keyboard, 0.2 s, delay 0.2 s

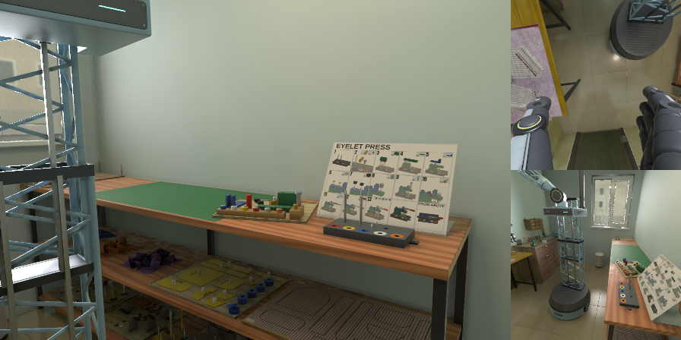R -555 39 180, 0 100 0, 72 0 69, 152, tips 0 -92 176, 30 90 178, 0 90 178, -30 90 178. Base. Camera 332, 0 12 99, 100 1 0

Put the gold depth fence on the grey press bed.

> d1 B 9 0 3.8
